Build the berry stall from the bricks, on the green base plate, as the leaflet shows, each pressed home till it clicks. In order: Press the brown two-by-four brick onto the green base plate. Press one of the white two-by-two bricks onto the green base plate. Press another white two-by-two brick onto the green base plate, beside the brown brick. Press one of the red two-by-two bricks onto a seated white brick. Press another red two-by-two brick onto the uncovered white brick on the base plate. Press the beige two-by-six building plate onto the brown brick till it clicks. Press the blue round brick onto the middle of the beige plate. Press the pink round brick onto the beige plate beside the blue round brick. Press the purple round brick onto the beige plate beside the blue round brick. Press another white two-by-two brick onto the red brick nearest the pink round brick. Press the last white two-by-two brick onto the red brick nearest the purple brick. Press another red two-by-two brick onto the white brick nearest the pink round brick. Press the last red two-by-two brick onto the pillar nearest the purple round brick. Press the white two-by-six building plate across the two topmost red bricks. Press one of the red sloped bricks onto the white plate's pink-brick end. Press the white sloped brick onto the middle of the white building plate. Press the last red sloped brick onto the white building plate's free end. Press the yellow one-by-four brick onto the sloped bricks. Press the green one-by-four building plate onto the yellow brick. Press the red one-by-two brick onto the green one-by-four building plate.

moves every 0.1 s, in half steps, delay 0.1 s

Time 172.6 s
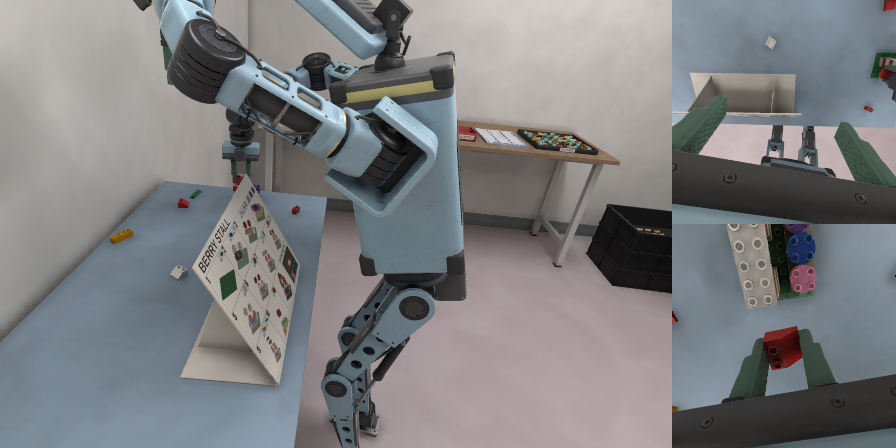C528 R440641583500600500600500505030e499556623 L430547492500600500524500597110e457527430

R487522540500510500500
R495520516
hold
hold
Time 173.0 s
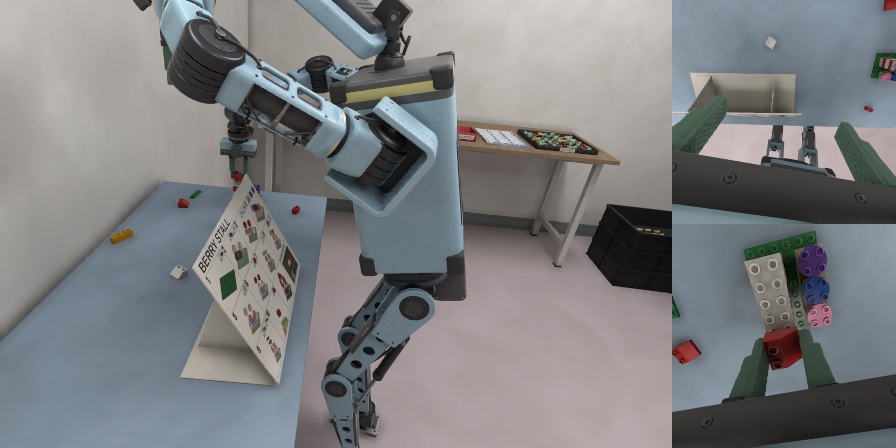C528 R438644591500600500600500499030e500559624 L430547492500600500524500597110e457527430

R500500500
hold
R497504499
R497510499
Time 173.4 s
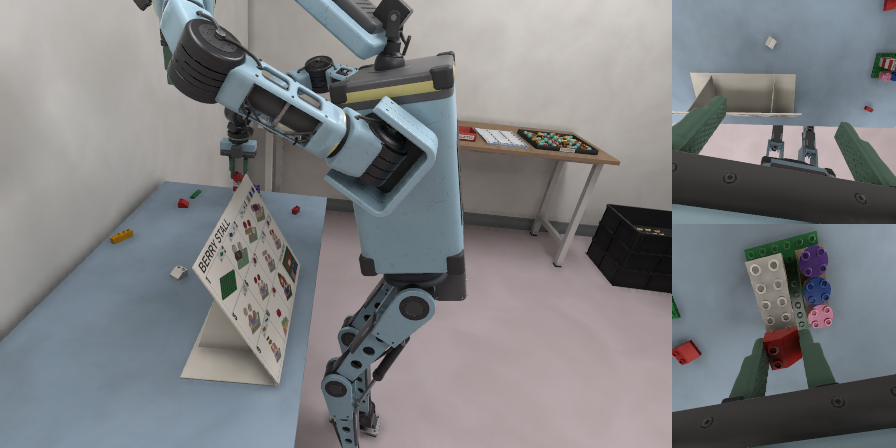C528 R438644590500600500600500499030e499559624 L430547492500600500524500597110e457527430

R499512498
R500512500e494498495
R500512500e494498495
R500514500e497504497
